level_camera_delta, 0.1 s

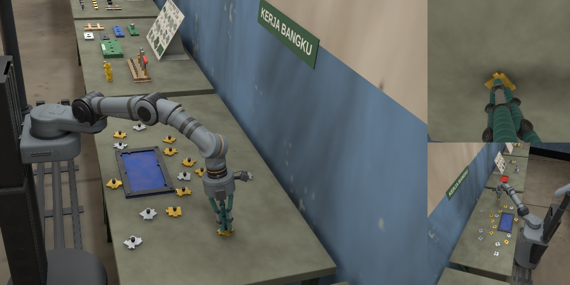R 105 1052 1212, 20 97 -10, -87 22 43, 13. Base. Camera 1074, 3 52 86, 100 -6 0

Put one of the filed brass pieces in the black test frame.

R481499510504500506487 B500500500
